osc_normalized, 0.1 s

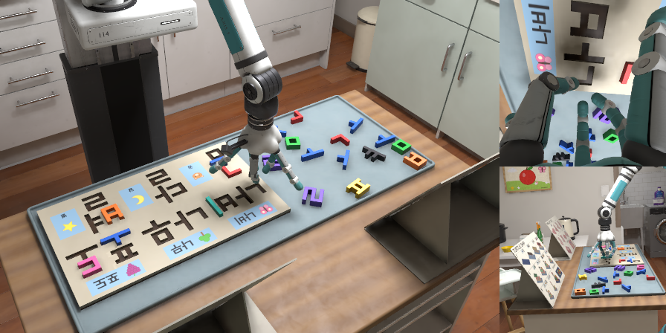R 595 190 874, 0 0 -100, -74 67 0, 29, tips 0 -23 147, 108 -35 133, 13 18 146, -13 18 147, -110 -36 132. Base. Camera 1432 -268 1698, -68 35 -65, 45 89 1

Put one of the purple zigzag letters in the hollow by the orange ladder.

[0.106, 0.146, -0.022, -0.008, 0.006, 0.012, 0.38, 0.000, -0.021, 0.001, 0.000, 0.000, 0.000, 0.010, 0.013, 0.001, -0.011, 0.014, 0.003, 0.000, 0.000, 0.000, 0.000, 0.000, 0.000]
